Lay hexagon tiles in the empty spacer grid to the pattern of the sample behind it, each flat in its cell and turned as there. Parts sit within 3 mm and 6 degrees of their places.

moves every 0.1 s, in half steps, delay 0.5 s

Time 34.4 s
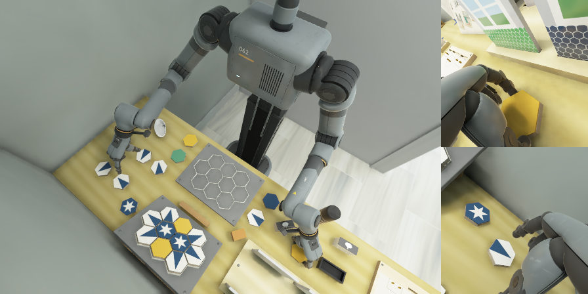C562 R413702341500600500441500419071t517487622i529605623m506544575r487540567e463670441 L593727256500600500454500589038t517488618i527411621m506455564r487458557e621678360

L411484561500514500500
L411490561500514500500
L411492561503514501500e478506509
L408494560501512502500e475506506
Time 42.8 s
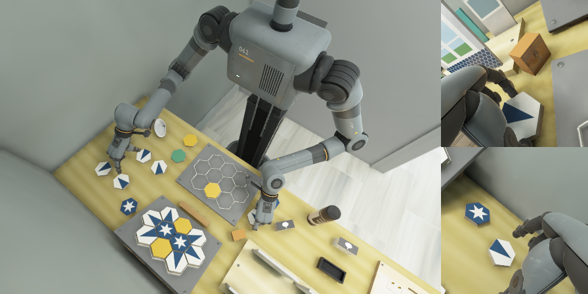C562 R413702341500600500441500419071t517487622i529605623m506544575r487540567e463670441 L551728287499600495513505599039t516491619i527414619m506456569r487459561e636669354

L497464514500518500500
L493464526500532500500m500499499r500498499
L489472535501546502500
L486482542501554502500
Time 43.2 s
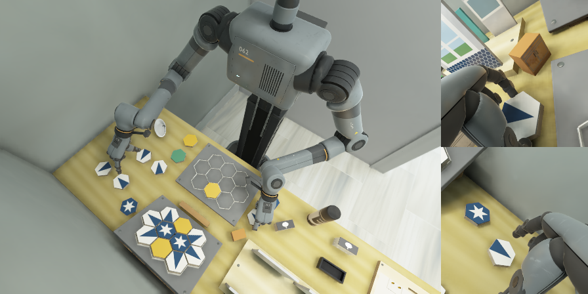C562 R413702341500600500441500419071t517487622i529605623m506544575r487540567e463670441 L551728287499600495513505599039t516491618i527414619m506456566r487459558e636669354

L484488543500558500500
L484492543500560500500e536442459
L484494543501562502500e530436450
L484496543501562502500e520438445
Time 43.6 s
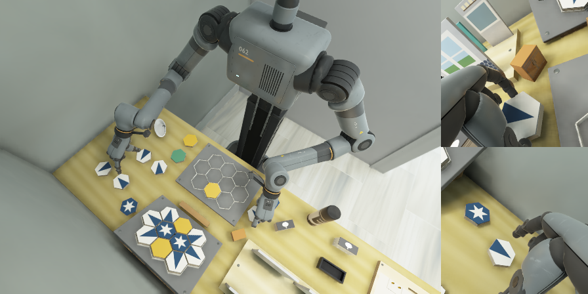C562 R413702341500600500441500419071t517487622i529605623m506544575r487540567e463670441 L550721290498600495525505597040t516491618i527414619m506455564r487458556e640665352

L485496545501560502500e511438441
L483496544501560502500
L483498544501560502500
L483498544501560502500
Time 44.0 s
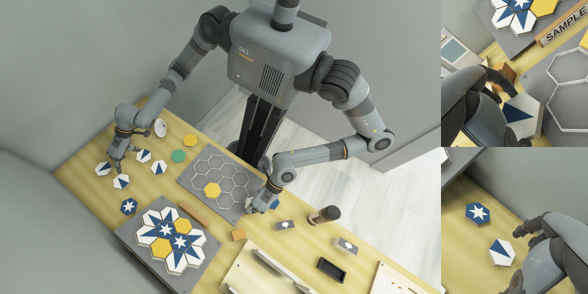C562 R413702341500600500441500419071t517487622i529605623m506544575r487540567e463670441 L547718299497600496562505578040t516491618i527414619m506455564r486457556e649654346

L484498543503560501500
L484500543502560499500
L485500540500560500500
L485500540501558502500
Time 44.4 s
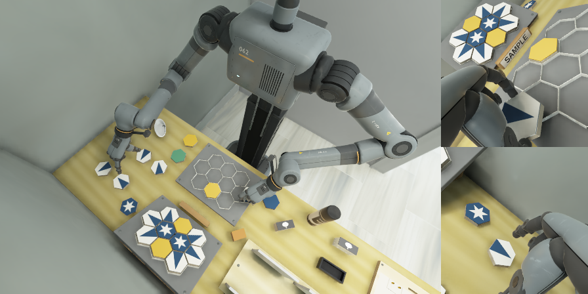C562 R413702341500600500441500419071t517487622i529605623m506544575r487540567e463670441 L543717308495600498590505543040t516491618i527414619m506455564r486457556e651641334

L487500536501552502500
L487502532502546499500
L492504524502534499500
L493504516500522500500
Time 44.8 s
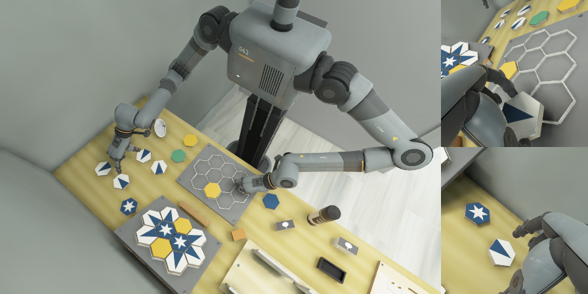C562 R413702341500600500441500419071t517487622i529605623m506544575r487540567e463670441 L540717318495600501600505500040t516491618i527414619m506455564r486457556e646631320

L498504508500512500500
Lt502493499
hold
hold
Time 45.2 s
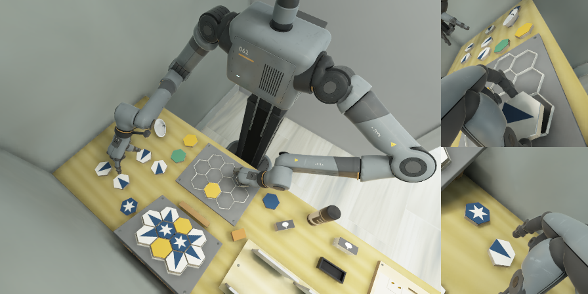C562 R413702341500600500441500419071t517487622i529605623m506544575r487540567e463670441 L537718326495600502592505462040t516491618i527414619m506455564r486457556e636624308

L491500501499498498500
L486504500499496498500
L490508499
L497512499
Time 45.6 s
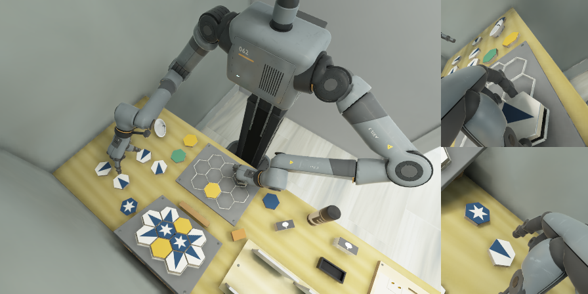C562 R413702341500600500441500419071t517487622i529605623m506544575r487540567e463670441 L536718328496600503588505452040t516491618i527414619m506455564r486457556e632623305

L500518500
L500522500499498498500
L500518500
L500514500
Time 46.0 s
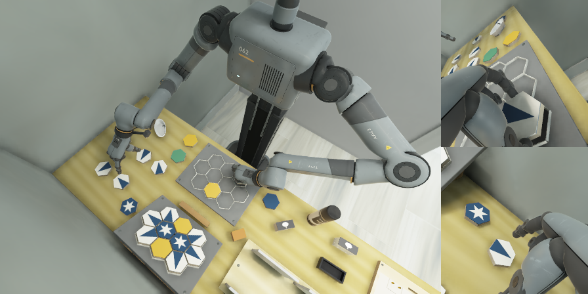C562 R413702341500600500441500419071t517487622i529605623m506544575r487540567e463670441 L534719328496600503588504453040t517491618i527414619m506455564r486457556e632625305

L500508500
hold
hold
R488504500495504503500t500505502i499490502 Lt500497500i499505500
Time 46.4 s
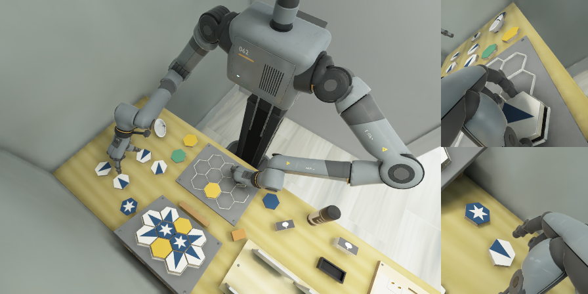C562 R413702341500600500441500419071t517487622i529605623m506544575r487540567e463670441 L534723328497600502589504454040t517491618i527414619m506455564r486457556e631628306

R475510502492508505500t500511502 L498498501t500501500i500501500
R459516502493512504500 L498494501t500501502i500499502
R442522501498518501500i500496500 L500490500t500500503i500498503
R423528498500522500500t500499500i500501500 L502482496501500502500t500501504i500498504
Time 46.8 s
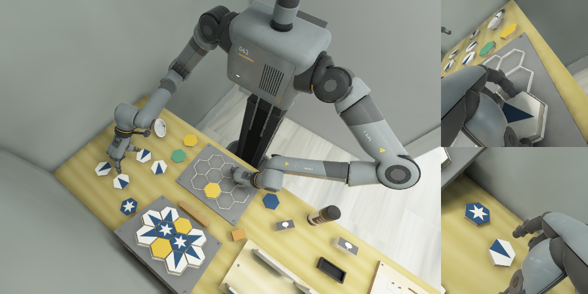C562 R413702341500600500441500419071t517487622i529605623m506544575r487540567e463670441 L534724328497600502589503455040t517491618i527414619m506455564r486457556e630629306

R414532498500524500500t500507501i500493501m500500499r500500498 L505470490502498503500i500498504
R407534499498528501500t500501500i500499500m500499500r500500499 L514458473501492502500t500505502i500495502m500501504r500502504
R408532501499528503500t500506501i500494501m500500499 L523448455500486500500t500506501i500496501m500502507r500501505
R420530501499524503500t500515501i499485500m500500497r500500498 L534440438500482500500t500506501m500502507r500501505
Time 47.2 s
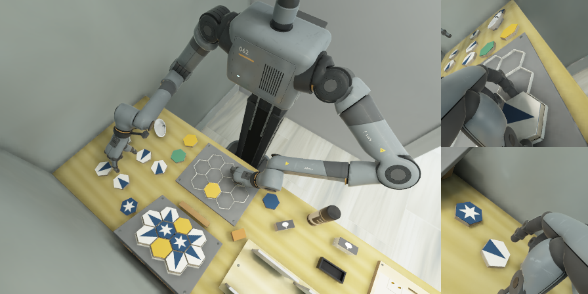C562 R408704341498600496437496422057t517496624i528596625m506544575r487540567e464671441 L534724328497600502589503455043t517493619i527413620m506455564r486457556e630629306

R433528499499520503500t501527499i498474498m500500497r500500497 L540438428500478500500m500500507r500501506
R453526501501514502500t501523499m500500497 L541438422500476500500r500501505
R472522501500508500500t500489498i501512499m500500503r500500502 L542436420502476499500r500501504
R487512501t499477499i502524500 L544438420502476499500r500501503
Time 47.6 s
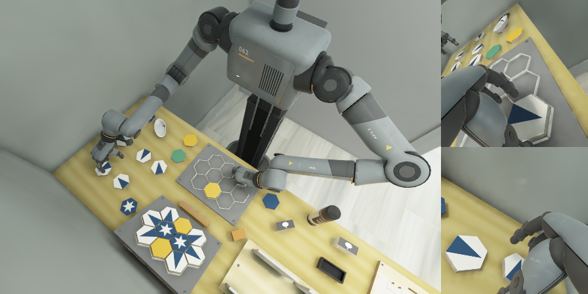C562 R390711341498600497424496435050t517501625i528591626m506544574r487541566e460670432 L535718325496600503590505457046t517494623i528409625m506455564r486457557e633623306

R496504500499502503500 L543438421500476500500m500500501
L544440420500476500500
L543440419502476499500
L543440421502474499500
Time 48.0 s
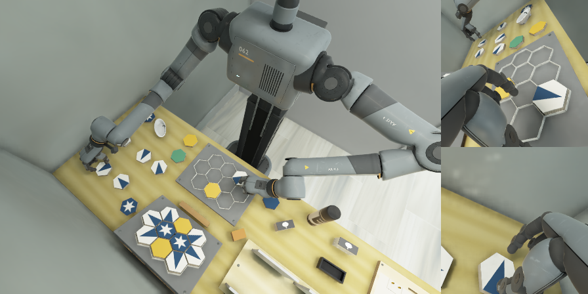C562 R376718341497600497415496447018t518522624i526569625m506544572r487541564e457666423 L543704310495600502596505471053t517500624i528406625m506456573r487459564e640605310

L543440419501474497500
L543440419501476497500
L542440420500476500500
L540446428500478500500
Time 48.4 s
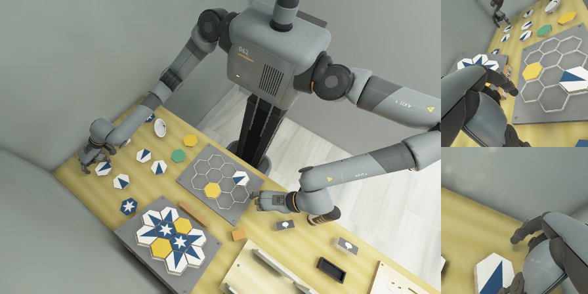C562 R374719341496600497414495448051t517500624i528592625m506544575r487541566e457666421 L553691293494600501599506489053t517501624i528406625m506456575r487460567e644592317

L535452436500480500500
L527464450500484500500
L518476468500490500500
L508488483
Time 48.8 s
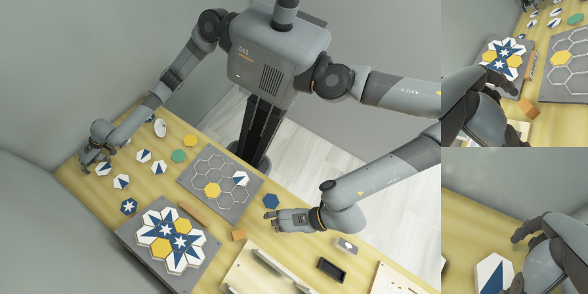C562 R374720341496600497414495448053t516499623i528593625m506544575r487541566e457666421 L562678276495600500600505507053t517501624i528406625m506456575r487460567e646585323

hold
L500500500
hold
R500502500
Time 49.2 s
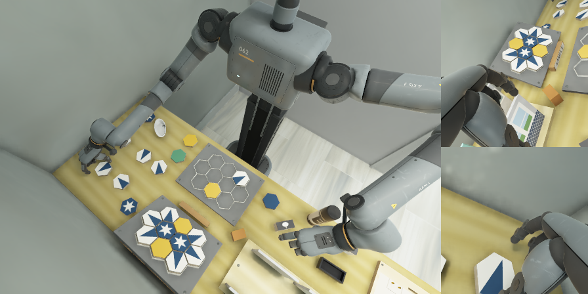C562 R374719341496600497414495448053t516499623i528593625m506544575r487541566e457666421 L569667262494600500597506522053t517500624i528406625m506456575r487460567e647582326

R502514503500502500500
R504528507500504500500
R504536507
R502534503
R501528502
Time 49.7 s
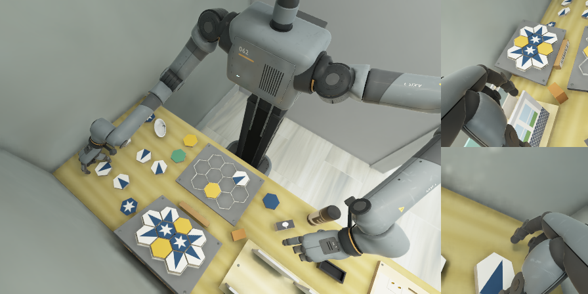C562 R374720341496600497414495448053t516499623i528593625m506544575r487541566e457666421 L571666260494600500597506524053t517500624i528406625m506456575r487460567e647582326

R500518500
R500508500
hold
hold
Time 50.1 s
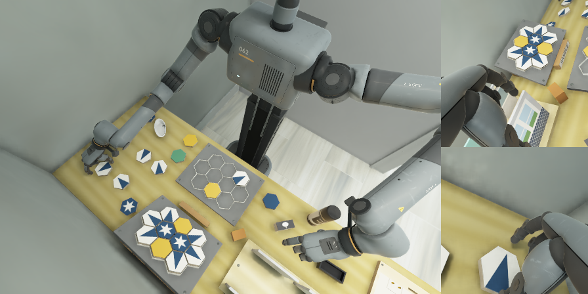C562 R375725342496600497414495450053t516499623i528593625m506544575r487541566e458667421 L571666260494600500597506524053t517500624i528406625m506456575r487460567e647582326

Rt501505499i500494496
R498504501t501506498
Rt501506497i500493494
R500502500500500500500t501507493i500495493
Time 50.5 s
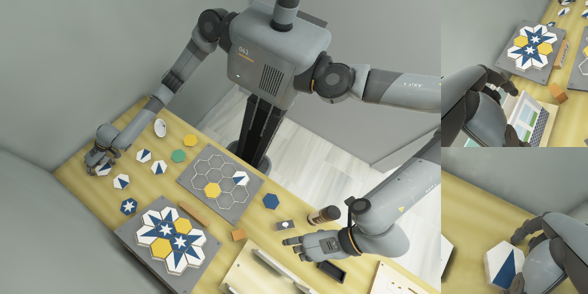C562 R375728342496600497414495450053t516499623i528593625m506544575r487541566e459667420 L571666260494600500597506524053t517500624i528406625m506456575r487460567e647582326

R500502500t500505493i500495493
Rt500504496i500498498
Rt500503504i500498503m500500499
Rt500505505i500496504m500500497r500500497
Rt500506504i500494502
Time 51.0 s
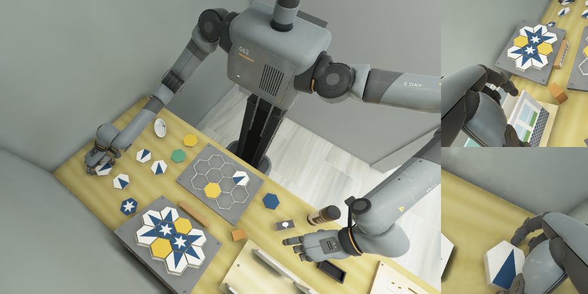C562 R375729342496600498414495450045t517504622i527586620m506544575r487541566e459667420 L571666260494600500597506524053t517500624i528406625m506456575r487460567e647582326

Rt500508498i499492497m500500497r500500497
Rt500508497m500500497r500500497
Rm500500497r500500497
Rm500500497
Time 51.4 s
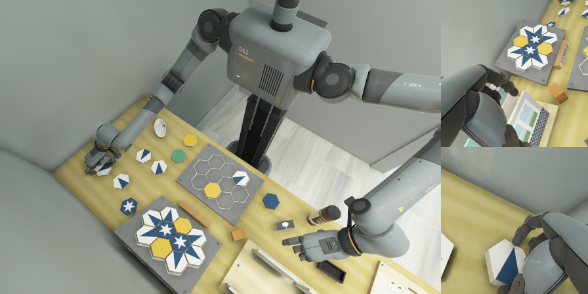C562 R375729342496600497414495450039t517508617i527583616m506544575r487541566e459667420 L571666260494600500597506524053t517500624i528406625m506456575r487460567e647582326

Rm500500497r500500497
R500502500t501507499m500500497
hold
Rm500500497r500501498
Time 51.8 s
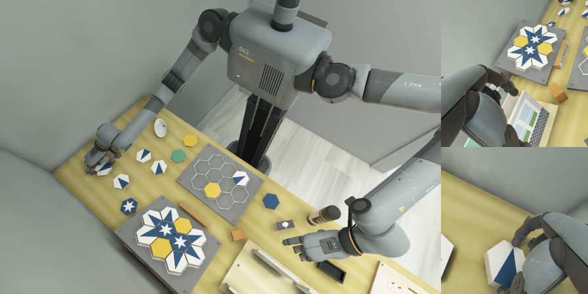C562 R375729342496600497414495450038t517509619i527582617m506544571r487541563e459667420 L571666260494600500597506524053t517500624i528406625m506456575r487460567e647582326

R500498500
R500490500
R498478501m500501498r500501499
R500468500
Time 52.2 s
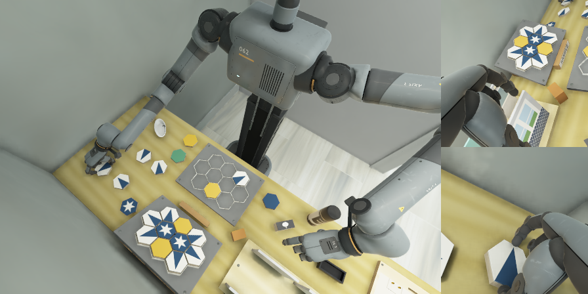C562 R375729342496600497414495450038t516509618i527582616m506544567r487541559e459667420 L571666260494600500597506524053t517500624i528406625m506456575r487460567e647582326

R500466500
R500468500
R500476500
hold
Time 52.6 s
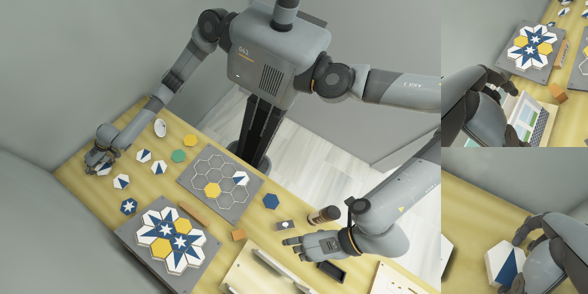C562 R375728342496600498414495450038t516509618i527582616m506544565r487542557e459667420 L571666260494600500597506524053t517500624i528406625m506456575r487460567e647582326

hold
hold
R511492498
R524486497500502500500
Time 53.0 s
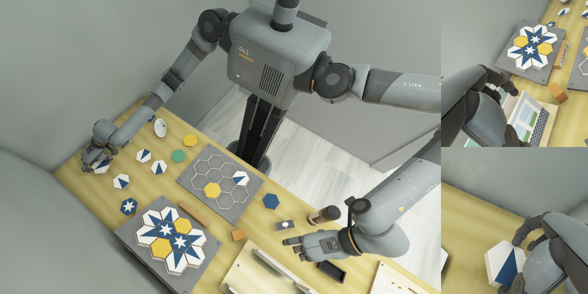C562 R375721342496600497414495450038t517509618i527582616m506545563r486542557e458667422 L571666260494600500597506524053t517500624i528406625m506456575r487460567e647582326

R548486494
R570490491500504500500t502508500e528522525
R591494490500506500500
R601498488500506500500
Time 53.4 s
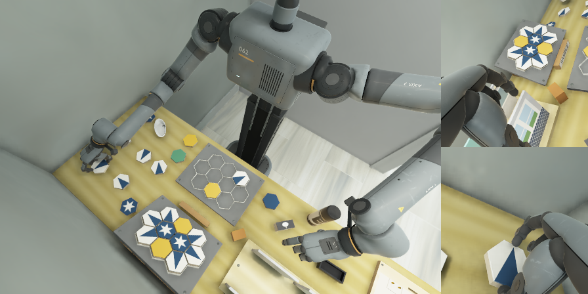C562 R375720342496600498414495450038t516509618i527582616m506545563r486542557e458667422 L571666260494600500597506524053t517500624i528406625m506456575r487460567e647582326

R607498487499506498500
R608498484501506497500
R606500485502506499500
R607502487502506499500
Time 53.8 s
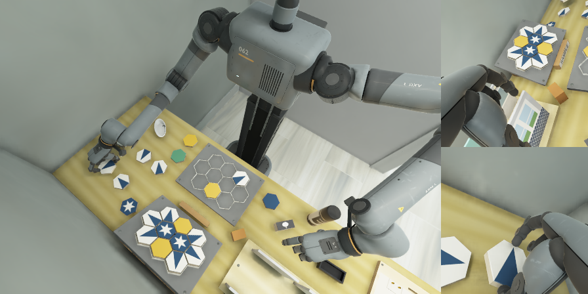C562 R386718341496600497412495452038t517509618i527582616m506545563r486542557e462670426 L571666260494600500597506524053t517500624i528406625m506456575r487460567e647582326

R607502487500506500500
R607500487500506500500e549516502
R607500487502506499500e540512503
R607500487502506499500e522506505
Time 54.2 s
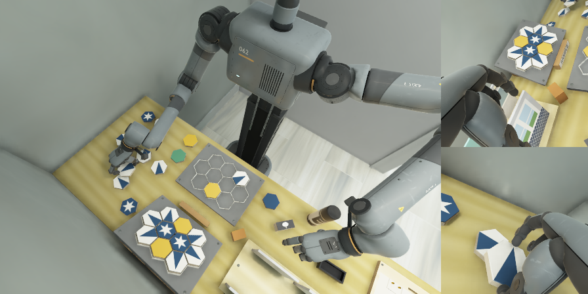C562 R409717338496600497410495456038t518509618i527582616m506545563r486542557e473677429 L571666260494600500597506524053t517500624i528406625m506456575r487460567e647582326

R605502486500506500500e517504504
R605502486499506498500e509502499
R606502485501506497500e500500493
R606502488502506499500e498498485
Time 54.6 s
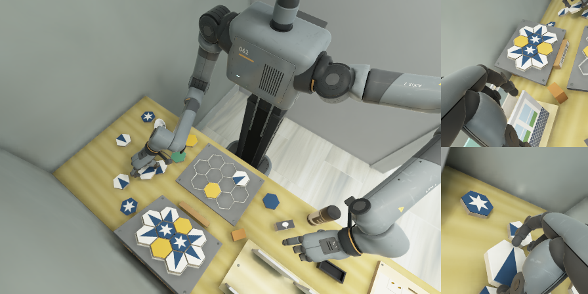C562 R432717335495600498408495461038t518509618i527582616m506545563r486542557e485681430 L571666260494600500597505524053t517500624i528406625m506456575r487460567e647582326

R606502488502506499500e496498479
R603504487502506499500e497498473
R594506488502506499500e503498470
R581506490e516500473
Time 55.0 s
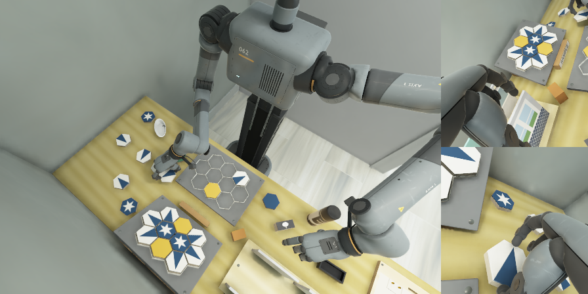C562 R455717332495600497406495465038t518509618i527582616m506545563r486542557e489682431 L571666260494600500597506524053t517500624i528406625m506456575r487460567e647582326

R560510493499502498500e522502482
R539512494499502498500
R518510498
hold
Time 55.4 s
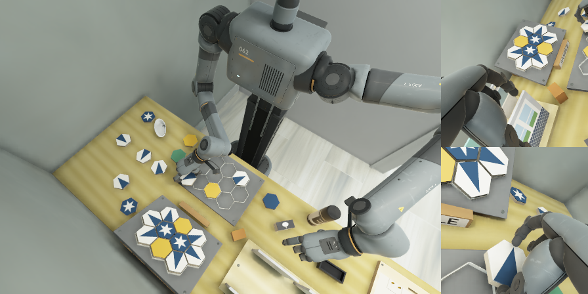C562 R478718329495600498405495470038t518509618i527582616m506545563r486542557e488682427 L571666260494600500597506524053t517500624i528406625m506456575r487460567e647582326

hold
hold
hold
R496502500
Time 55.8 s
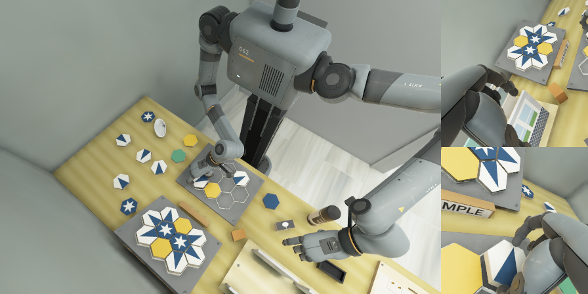C562 R489720328496600498404495472038t518509618i527582616m506545563r486542557e492682423 L571666260494600500597506524053t517500624i528406625m506456575r487460567e647582326

R494506501500502500500
R494512501
R497514499502502499500
R498514501
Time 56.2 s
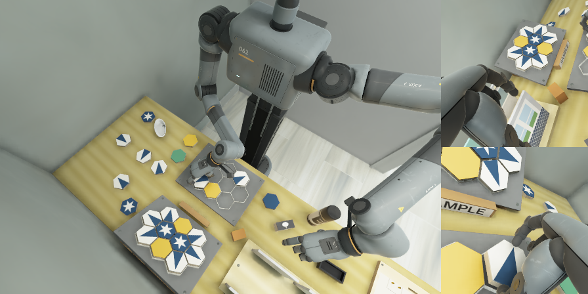C562 R489720328496600498404496472038t518509618i527582616m506545563r486542557e492682423 L571666260494600500597506524053t517500624i528406625m506456575r487460567e647582326

R500510500
hold
hold
hold
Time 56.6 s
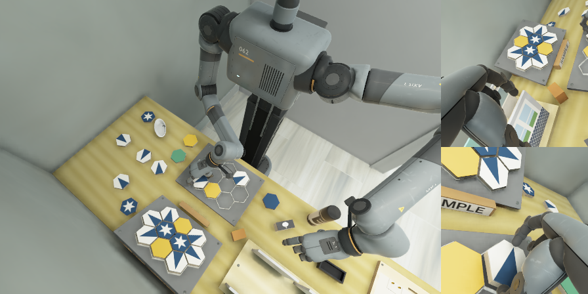C562 R488722328496600499404496473038t518509618i527582616m506545563r486542557e492682423 L571666260494600500597506524053t517500624i528406625m506456575r487460567e647582326

Rt500504500i500496500
R500498500t501500500i500500499
R500494500t500499501i500501501
R500490500t500499502i500502503
